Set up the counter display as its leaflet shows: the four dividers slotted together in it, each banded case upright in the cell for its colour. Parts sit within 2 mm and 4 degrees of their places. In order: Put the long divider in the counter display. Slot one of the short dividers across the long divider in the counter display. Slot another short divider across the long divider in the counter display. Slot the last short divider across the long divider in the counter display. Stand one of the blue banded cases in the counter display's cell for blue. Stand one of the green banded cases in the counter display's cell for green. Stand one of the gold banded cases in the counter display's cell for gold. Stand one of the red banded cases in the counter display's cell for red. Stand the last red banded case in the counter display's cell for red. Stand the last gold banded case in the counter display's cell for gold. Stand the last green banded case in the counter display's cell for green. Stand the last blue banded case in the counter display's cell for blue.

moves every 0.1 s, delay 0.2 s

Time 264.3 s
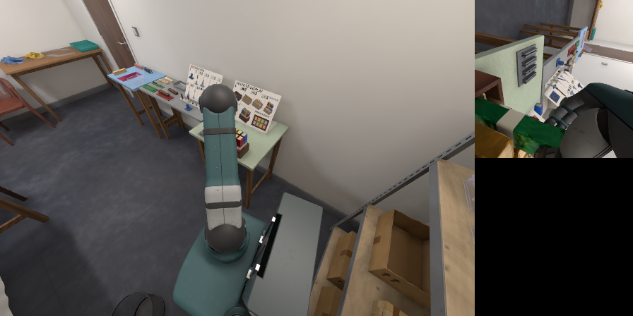C550 R486664444552556564421503561025t514527624i523567625m506567625e486558344 E436550

hold
hold
R500507501500501501500t501513496i500493498
R500513501500501502500t501510498i500495499m500496499
R500515501t501508498i500496499m500497499
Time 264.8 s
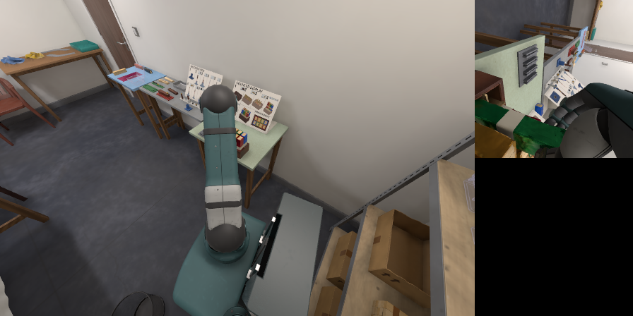C550 R486664444552556564421504561025t514527624i523567625m506567625e486558344 E436550

R499511501t500507498m500498499
R499506500500500501500t500506498i500497499
R500502500t500505499
Rt501505499m500498499
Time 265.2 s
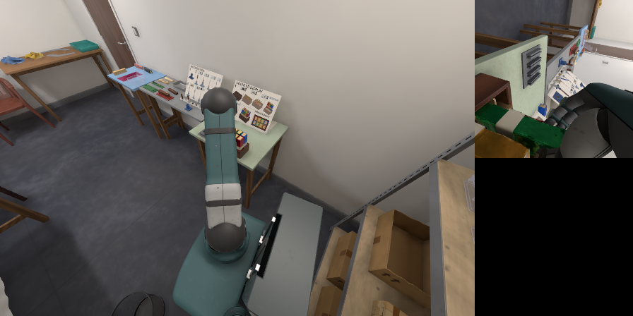C550 R486669445552557564421502562026t514526624i524567625m506567625e486561347 E436550

Rt501504500i500498500
Rt501503500m500499500
Rt500501500i500499500
R500500500500500500500t499499500i500501500m500501500
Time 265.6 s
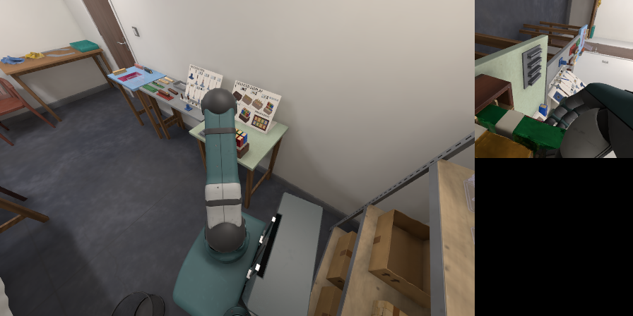C550 R486670445552557564422502562027t514525624i524567625m506568625e486562348 E436550

Rt499497500i500503500m500503500
Rt499495500i500505500m500505500
Rt500493500i500507500m500508500
Rt501495500i500506500m500506500
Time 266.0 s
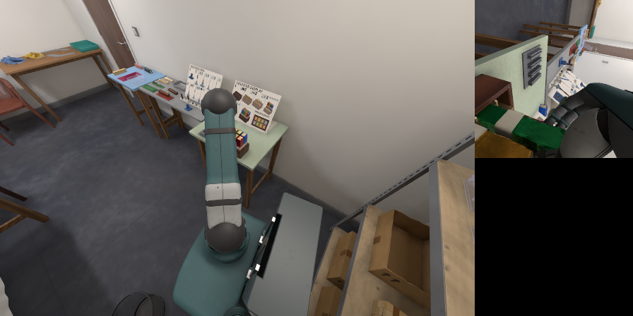C550 R486670445552557564422502562030t514524625i524569625m506569625e486562348 E436550

hold
hold
Rt501499500
R499498498
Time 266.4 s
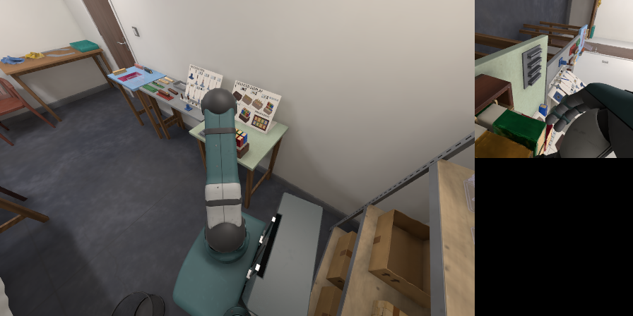C550 R486670445552557564422502562043t514518625i524576625m506576625e486562348 E436550

R493492490500498500500
R484486481500497500500
R470488473498494500500
R458495470496492500500
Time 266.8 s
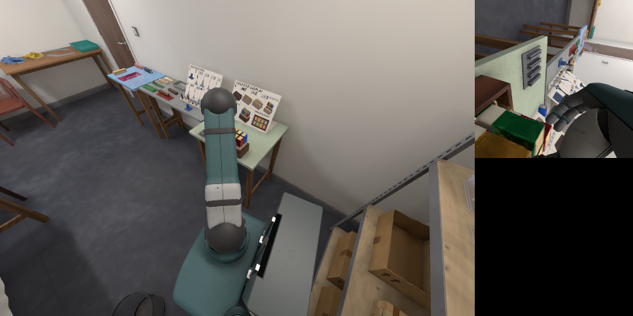C550 R485669443551557564421502561044t515517625i524576625m506576625e486560346 E436550

R447504475494490500500
R441510481492490500500
R439513484491489500500
R438513485491489500500
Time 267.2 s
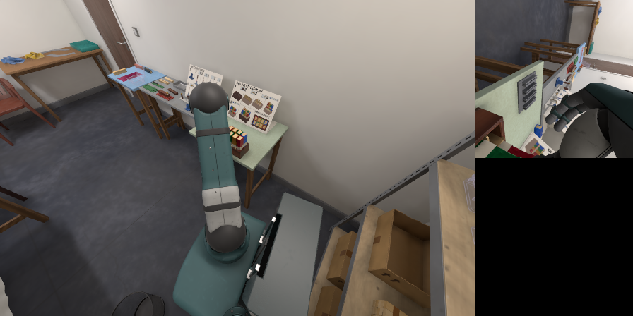C550 R469666432544560567415504552044t515517625i524576625m506576625e480555340 E436550

R437512484491489500500
R436512484491490499500
R436513484491490499500
R436513484491490498500
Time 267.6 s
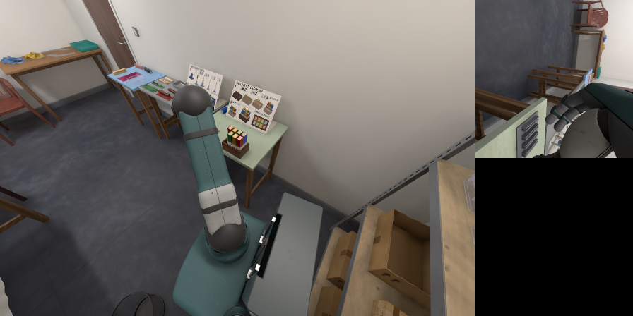C550 R444672426535568564408511538044t515517625i524576625m506576625e470556339 E436550

R435512483491490498500
R435512483492490497500
R436513483492490497500
R436513483492491497500
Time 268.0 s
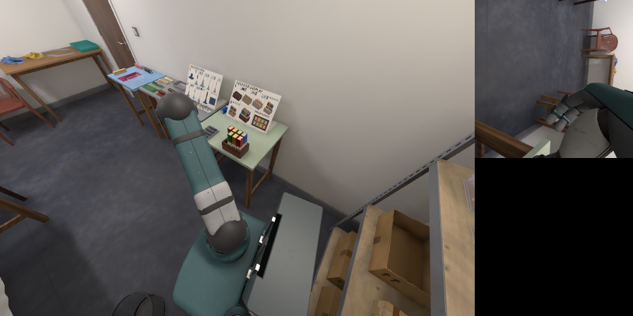C550 R415678419527576559404518521044t515517625i524576625m506576625e456562338 E436550

R436512483492492497500
R437512483493492496500
R441512484493492496500
R447511485494494497500
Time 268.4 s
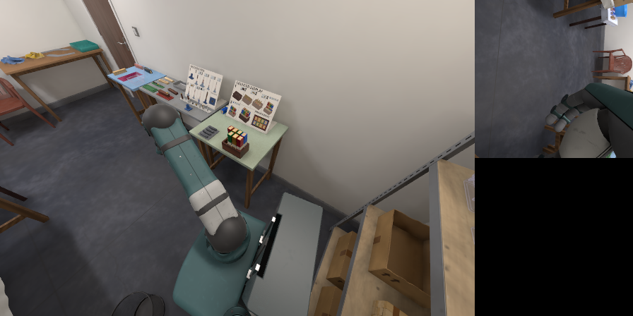C550 R389684412524581553403525506044t515517625i524576625m506576625e443572337 E436550

R460507488496496498500
R472505492498497498500
R485502495499498499500
hold
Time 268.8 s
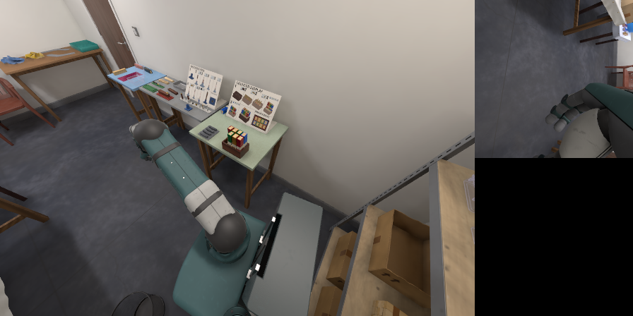C550 R371688407525584549405530496044t515517625i524576625m506576625e435582337 E436550

R499500499
hold
B501500499
B507500490
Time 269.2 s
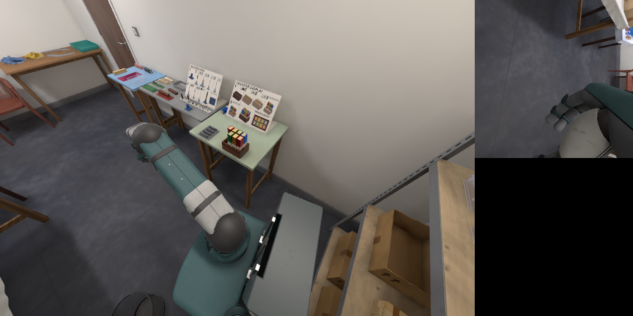C550 R368688407524584549405531495044t515517625i524576625m506576625e434582336 E436550

B519500473
R500501502 B532499453
B541498438
R500501502 B546497431
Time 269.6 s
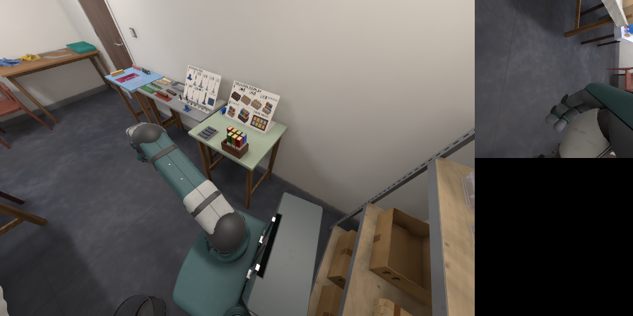C550 R367688407524584549405530495044t515517625i524576625m506576625e433582337 E436550

R501500501 B545497433
B540497441
R500500500 B529498456
B517499476
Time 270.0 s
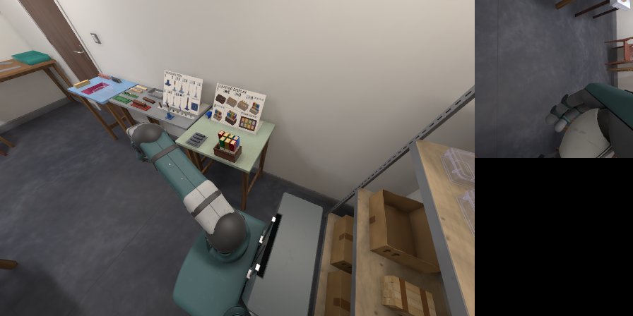C550 R368688407524584549405531495044t515517625i524576625m506576625e434582336 E436550

R501498497 B508499490
R500498497 B511499490
B521499478
R499502503 B533498465
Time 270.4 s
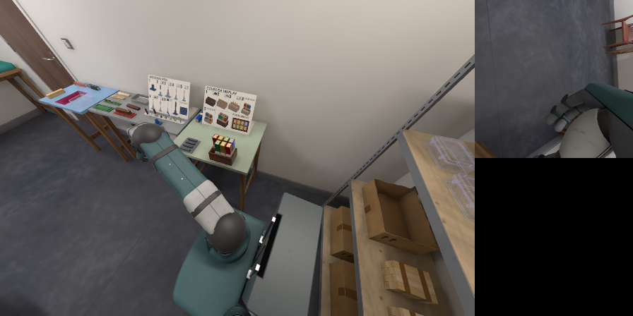C550 R368688407524584549405531495044t515517625i524576625m506576625e434582336 E436550

B543497454
B552497446
B559496439
R500501501 B565495431
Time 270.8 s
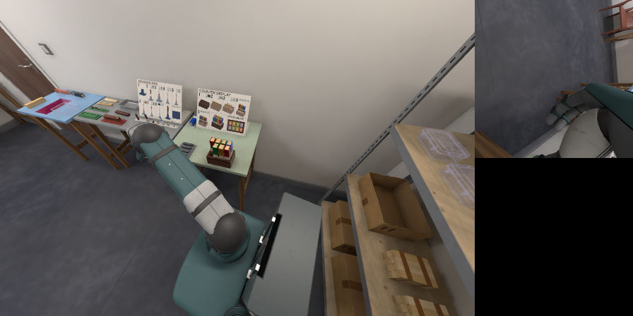C550 R368688407524584549405531495044t515517625i524576625m506576625e434582337 E436550

B568495427
B570495427
B570495426
B568495427
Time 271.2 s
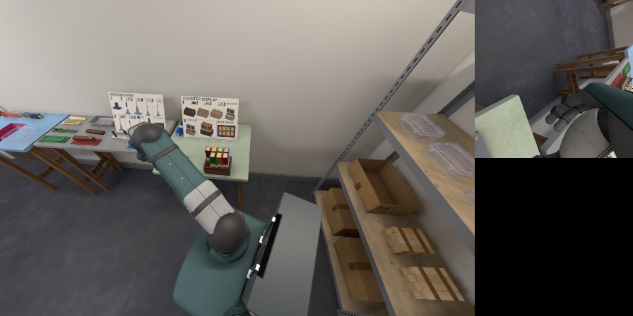C550 R368688407525584549405531495044t515517625i524576625m506576625e434582336 E436550

B564495432
B558496438
B551497447
B542497456
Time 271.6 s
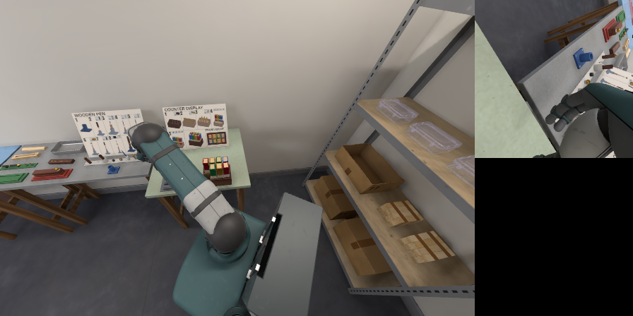C550 R369688407525584549405531495044t515517625i524576625m506576625e433582339 E436550

R500499499 B533498466
B521499479
B510499492
R501498498
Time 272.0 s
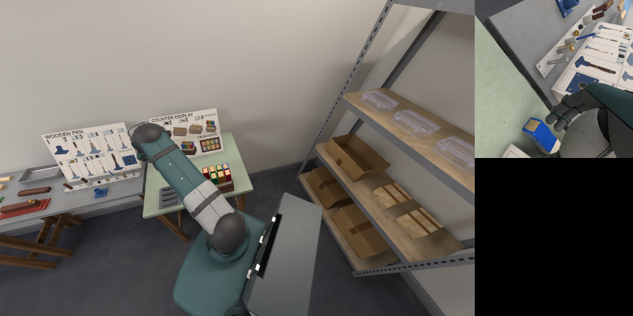C550 R368689407525584549405531495044t515517625i524576625m506576625e434582336 E436550

hold
R500500500
hold
hold
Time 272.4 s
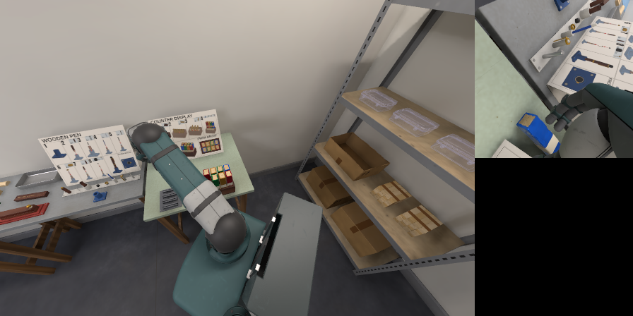C550 R368688407524584549405530495044t515517625i524576625m506576625e434582336 E436550

hold
hold
hold
hold
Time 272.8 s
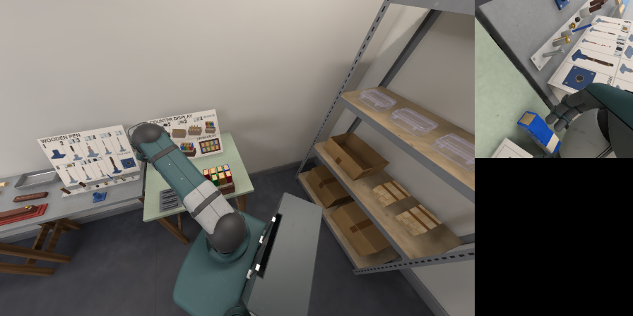C550 R368688407524584549405530495044t515517625i524576625m506576625e434582336 E436550

R493504506
R486509511
R481513515
R480512516
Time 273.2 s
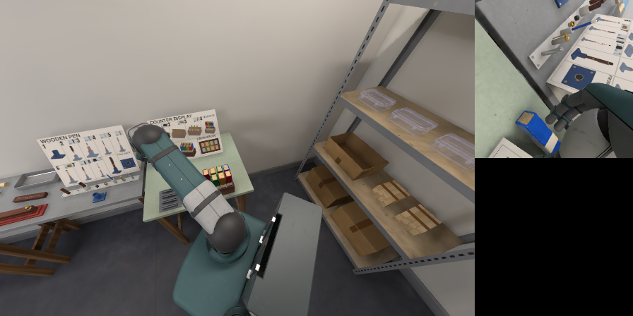C550 R366689408524584549405530495044t515517625i524576625m506576625e433584337 E436550

R483509514
R488507510
R493504505
hold
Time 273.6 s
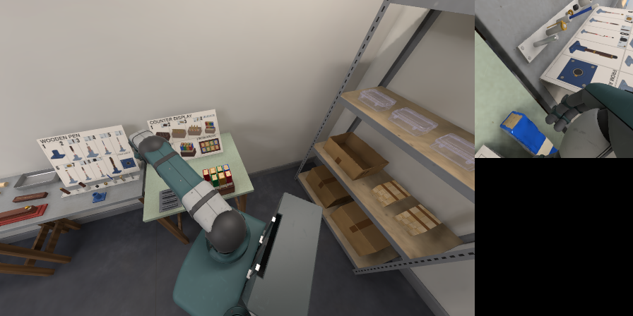C550 R358694414525584548405531495044t515517625i524576625m506576625e430600340 E436550

hold
hold
R501509502501498500500
R501519504502497499500
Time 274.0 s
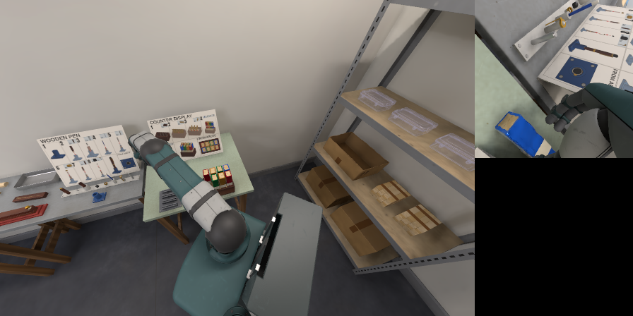C550 R358694415524584549405530495044t515517625i524576625m506576625e430601340 E436550

R502524505502498499500
R502523506
R502520505
R502516503
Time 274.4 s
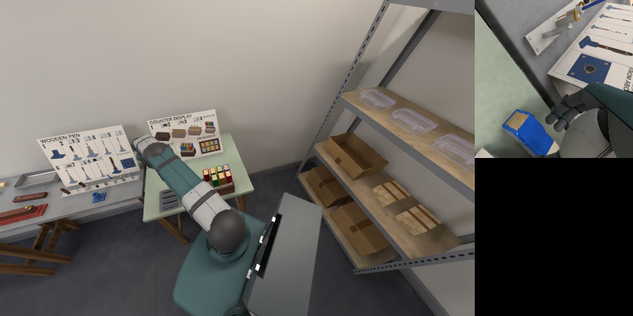C550 R358702416524583551405531493044t515517625i524576625m506576625e429606341 E436550

R501509501
hold
Ri500501500
hold
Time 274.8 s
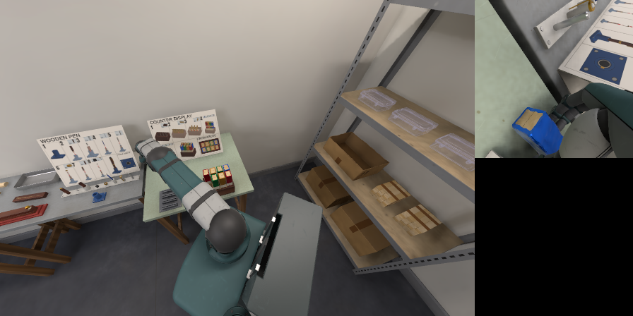C550 R359707418524583551405531493044t515517625i524575625m506576625e429613342 E436550

Rt500506500i500496500m500496500
hold
Ri500496500m500496500
Rt500505500i500496500m500496500
Rt500505499i500496500m500496500
Rt500500499i500496500m500496500
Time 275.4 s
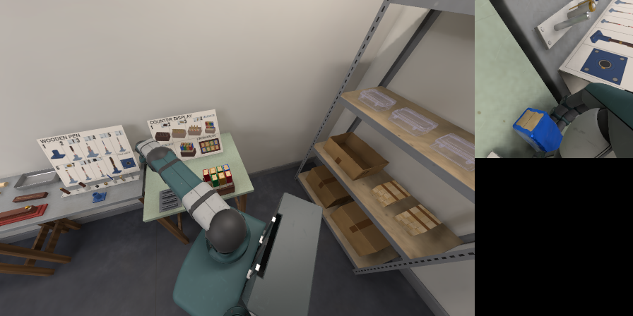C550 R359707418524583551405532493034t515522625i524571625m506572625e429613342 E436550

R500498500t500502500i500499500m500501500
R500491501t500508498i500497499m500498499
R500481501t501516497i499495499m500496499
R500471500t501517495i499493498m500492497
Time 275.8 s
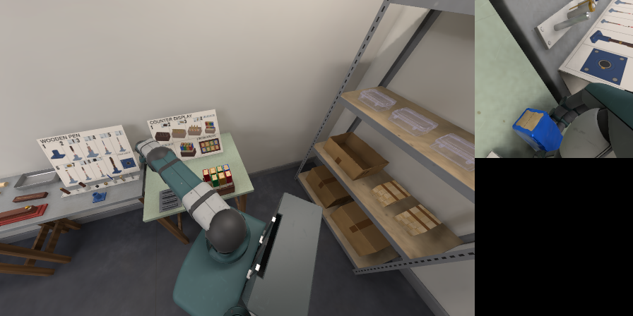C550 R359707418524583551405532493031t515523624i524569625m506570625e430612341 E436550

R500467499t502514496i499493498
R500470500t501513497i499491498m499491497
R500478500
R501489501
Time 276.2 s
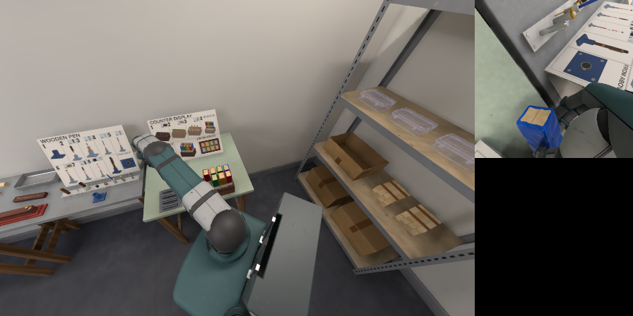C550 R359697418524583551405531493026t515528623i524569625m507570625e430604341 E436550

R501496500t501514496m500493498
hold
hold
R504499489500499500500
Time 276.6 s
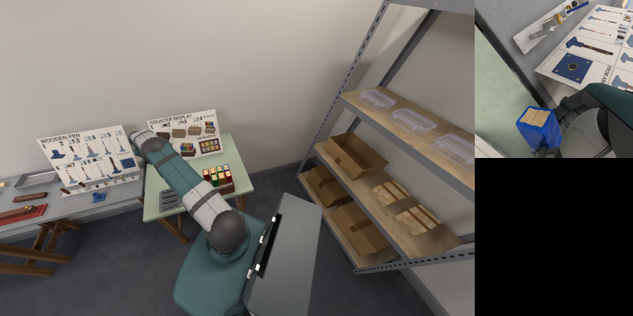C550 R359691418524583551405532493026t515528624i524568625m506569625e431600340 E436550

R508500476501498501500
R512499462502497502500
R515499452502497502500
R518499446502497504500
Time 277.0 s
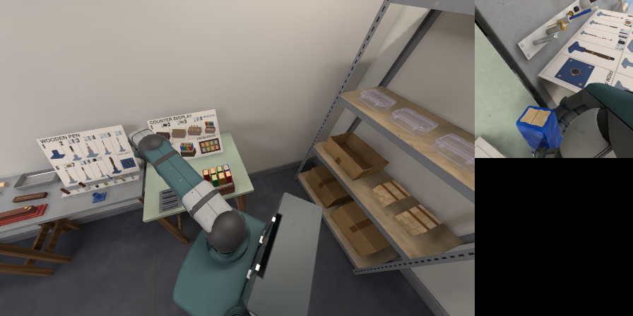C550 R361691411522582552405531492025t515528624i524568625m506569625e431589337 E436550

R520501443504496506500
R521502441505496509500
R521505444506497510500
R516515460506498510500
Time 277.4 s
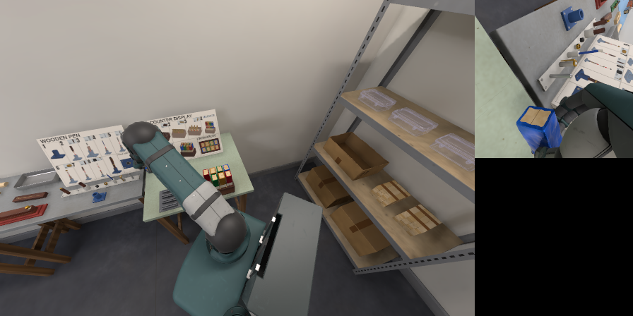C550 R368691389513581558404524488025t515528624i524568625m506569625e434572327 E436550

R510526479505499509500
R504532492503500505500
R501530498
R500521500
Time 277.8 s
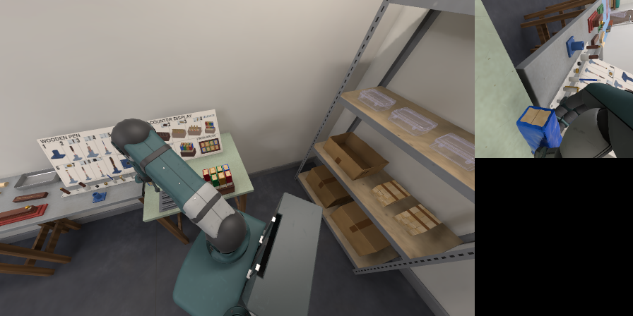C550 R373698375500577564402511487025t515528624i524568625m506569625e431574326 E436550

R500514500
R500507500
hold
hold
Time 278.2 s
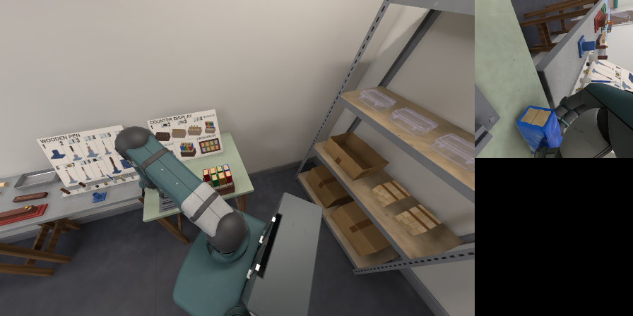C550 R373706375500577564401511487025t515528624i524568625m506569625e429579328 E436550

hold
Rt500507499i499496499m500496499
R500500500t500501500i500499500m500499500
Rt500498500i500502500m500502500
Rt500496500i500504500m500504500
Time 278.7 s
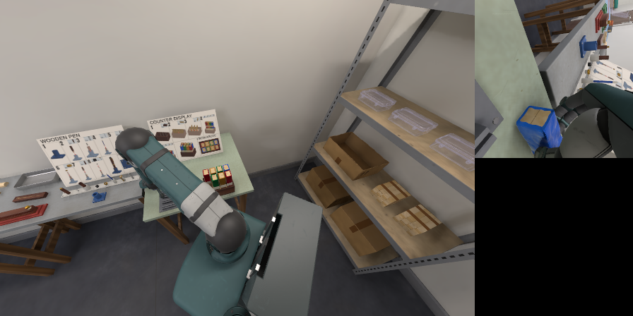C550 R373706375500577564401511487026t515527624i524568625m507569625e429579328 E436550

Rt500490500i500510500m500510500
Rt500489500i500509500
Rt500493500i500506500m500505500
hold
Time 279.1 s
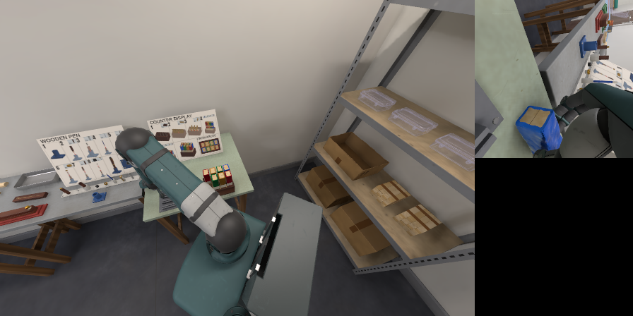C550 R373706375500577564401511487035t515523624i524573625m507574625e429579328 E436550

hold
hold
R500493500
R500481500
R506473503499503501500
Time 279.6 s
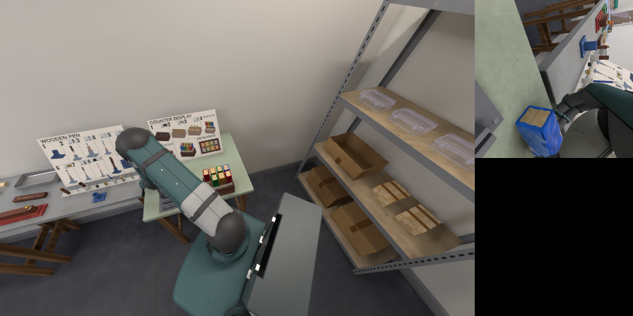C550 R373706375500577564401511487048t515515624i524579625m507579625e429579327 E436550

R517473508496507502500
R532481516494513503500
R547490524491520505500
R557496530489525506500
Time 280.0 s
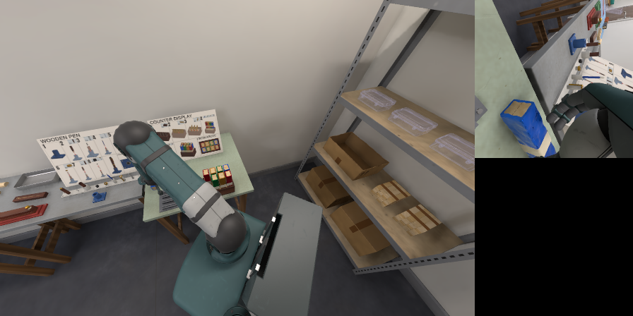C550 R378696377502579562401509493048t515515624i524579625m507579625e435569327 E436550

R561498532489527507500
R563499532490527508500
R564499531490528508500
R564499531490528508500
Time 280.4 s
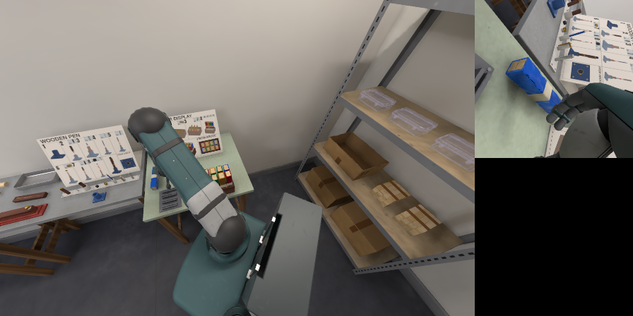C550 R398695386512587548403501522048t515515624i524579625m507579625e444566332 E436550

R565499530491529509500
R566499529492529509500
R566499526492529509500
R566499525492530510500
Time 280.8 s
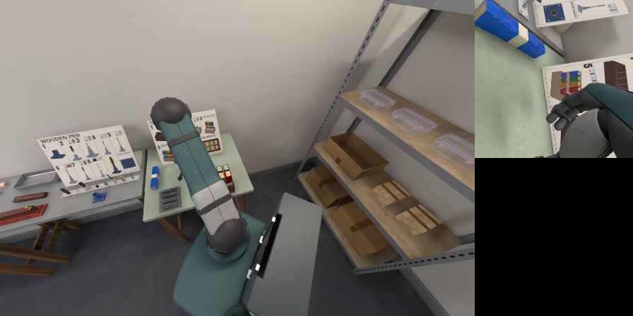C550 R426695399516595527423495564048t515515624i524579625m507579625e460563341 E436550

R566499524493530511500
R567499522494530511500
R568499520495530510500
R568500516495529511500
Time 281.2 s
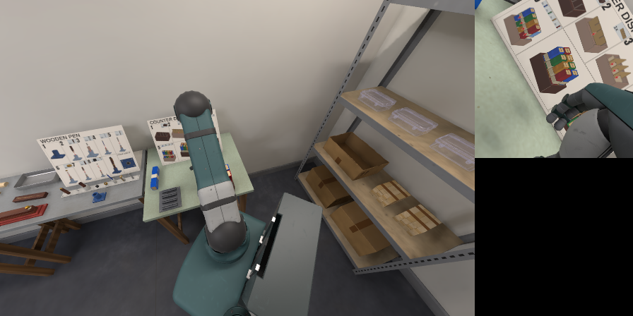C550 R449695407511599512452495588048t515515624i524579625m507579625e471562345 E436550

R568500511496530511500
R569500506497530511500
R570500501497530511500
R570500497498530511500
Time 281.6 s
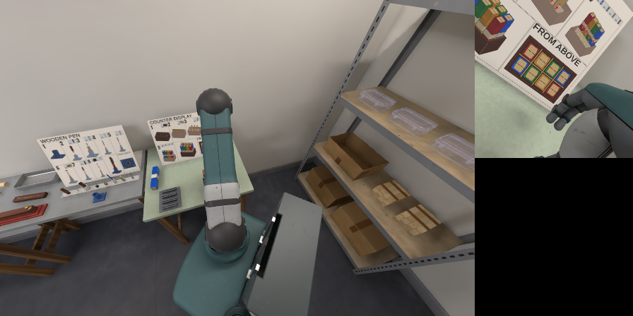C550 R475694413497600503494497600048t515515624i524579625m507579625e485562348 E436550

R570501495498530511500
R570501494499530511500
R569501493500530510500
R569500492500530510500
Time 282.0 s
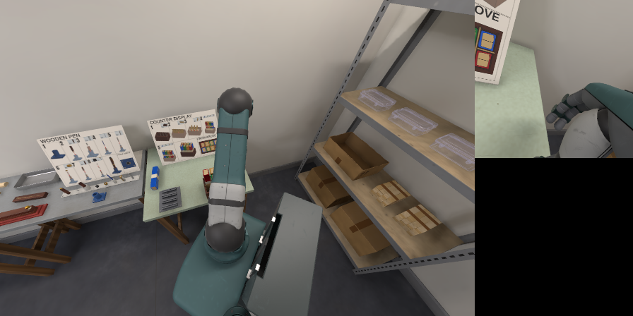C550 R505694412480598505542504591048t515515624i524579625m507579625e503562347 E436550

R569500490500529510500
R569501488501529510500
R568501487502529509500
R568501486502528509500
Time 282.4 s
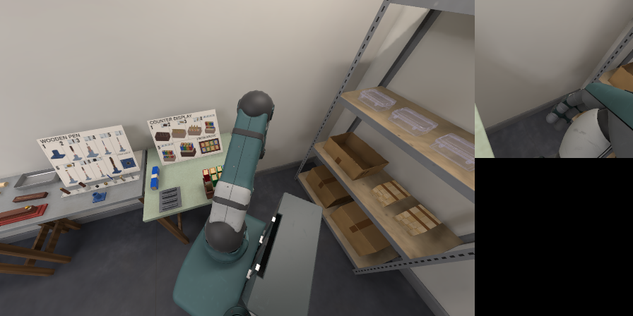C550 R531694409469594516574513566048t515515624i524579625m507579625e516563344 E436550

R568501485502528509500
R565501485502526508500
R559501486503524507500
R549500489503520506500
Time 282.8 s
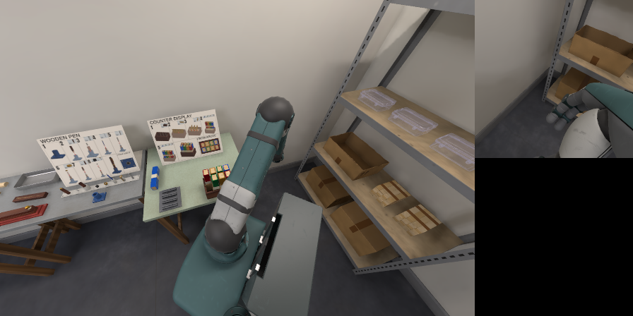C550 R555694405466589530591522536048t515515624i524579625m507579625e526565340 E436550

R536501491502514504500
R523500494501508502500
hold
R504500498500501500500
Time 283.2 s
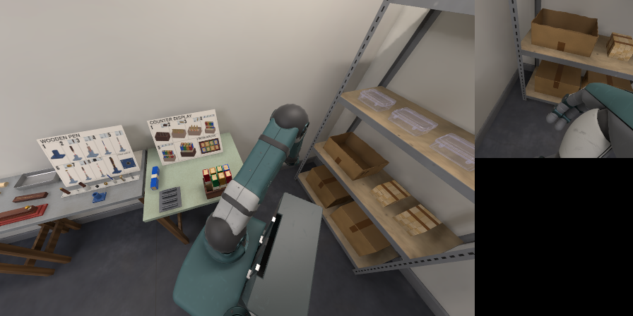C550 R574694402468585542595530510048t515515624i524579625m507579625e534568337 E436550

hold
hold
R500500500 B500500502
B500500508
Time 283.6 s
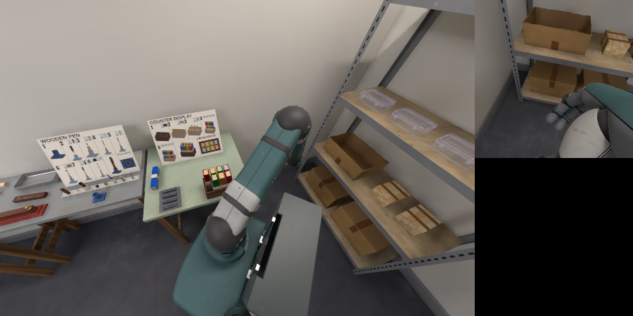C550 R577694401469585544595531507048t515515624i524579625m507579625e536568336 E436550

B500500517
B501500526
R499500500 B501500535
B500500544
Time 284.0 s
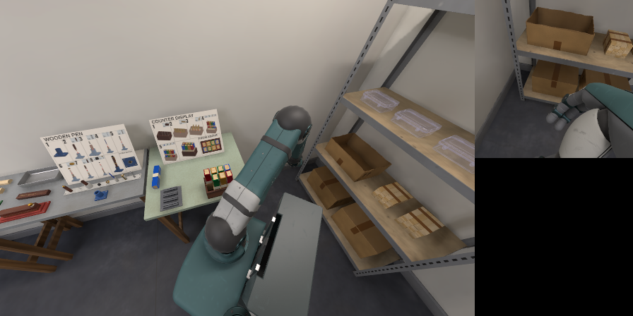C550 R577694401469585544595531507048t515515624i524579625m507579625e535568337 E436550

B500500551
R500500500 B500500557
B501500564
R499500501 B501500570
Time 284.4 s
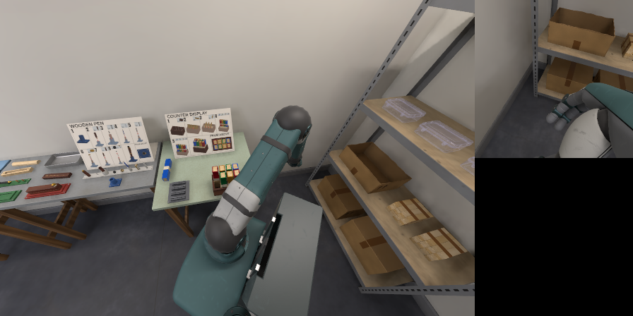C550 R577694401469585543595531508048t515515624i524579625m507579625e535568337 E436550

B501500575
B501500580
B501500583
B501500585
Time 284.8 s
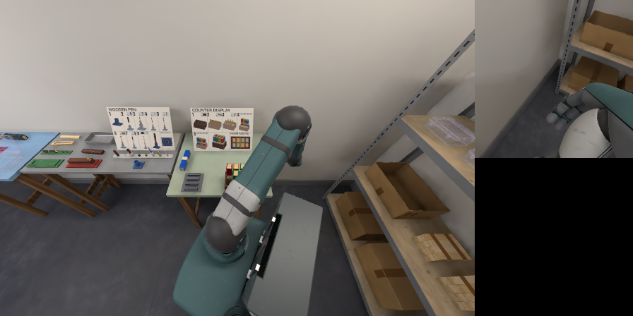C550 R577695401469585544595531508048t515515624i524579625m507579625e535568337 E436550

B501500585
B501500586
R499499500 B501500586
B501500584
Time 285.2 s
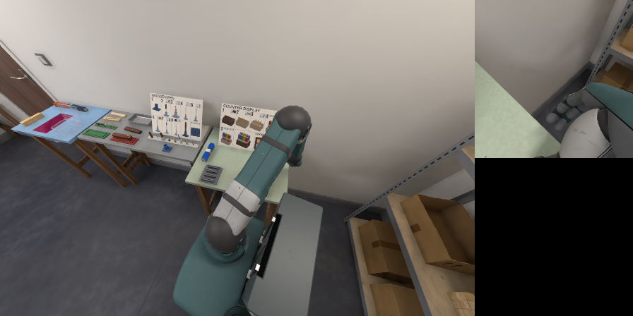C550 R577695401469585543595531508048t515515624i524579625m507579625e535568337 E436550

B501499581
B501499578
B501499573
R500500500 B501499568
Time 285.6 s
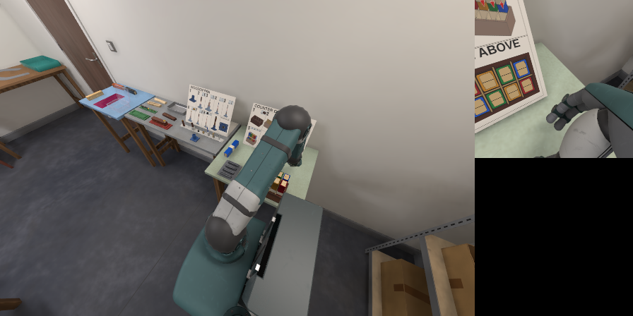C550 R577694401469585543595531508048t515515624i524579625m507579625e534568337 E436550

B501499562
B501499555
R500500500 B501499548
B501499540
